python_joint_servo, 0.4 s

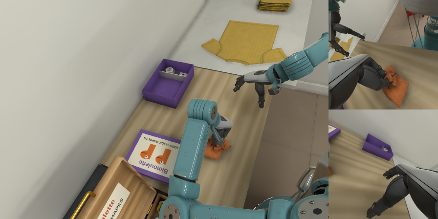R joints 79 37 -80 129 36 -90 89, 470 -86 869, 0 13 -99, 100 -1 0, 96, tips 15 -12 123, 21 105 124, 4 106 125. L joints 57 33 -50 112 70 -92 -28, 430 118 826, 0 25 -97, 1 97 25, 0, tips 17 -34 125, 21 -49 125, 4 -47 125. Torso joints 226. Base. Camera 169 425 1544, 56 -28 -78, -61 -78 -16
right.servo_j([1.373, 0.653, -1.392, 2.249, 0.636, -1.569, 1.559])
right.gripper.move(0.096)
right.move_thumb(0.015, -0.012, 0.123)
right.move_index(0.021, 0.105, 0.124)
right.move_middle(0.004, 0.106, 0.125)
left.servo_j([0.992, 0.579, -0.874, 1.962, 1.224, -1.606, -0.492])
left.gripper.move(0.000)
left.move_thumb(0.017, -0.034, 0.125)
left.move_index(0.021, -0.049, 0.125)
left.move_middle(0.004, -0.047, 0.125)
torso.move(0.226)
base.move(0.000, 0.000, 0.000)

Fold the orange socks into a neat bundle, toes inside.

right.servo_j([1.373, 0.654, -1.392, 2.249, 0.636, -1.567, 1.559])
right.gripper.move(0.095)
right.move_index(0.021, 0.106, 0.124)
left.servo_j([0.988, 0.579, -0.876, 1.960, 1.221, -1.602, -0.497])
left.move_thumb(0.020, -0.073, 0.105)
left.move_index(0.017, -0.023, 0.110)
left.move_middle(0.005, -0.036, 0.118)
